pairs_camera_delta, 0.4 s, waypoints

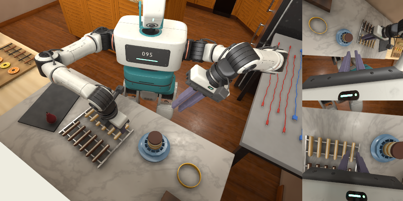R -135 121 769, 8 49 87, 81 48 -34, 27. L 95 20 627, -51 49 71, -85 -43 -31, 17. Base. Camera 1618, 5 -63 -77

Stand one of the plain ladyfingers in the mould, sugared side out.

R: position x=+2 y=+13 z=+25 rotation rx=+0.0 ry=+0.3 rz=+0.4 | L: position x=+0 y=+0 z=+0 rotation rx=+0.0 ry=-0.1 rz=+0.0 | base forward=+0 left=+0 turn_left=+0.0
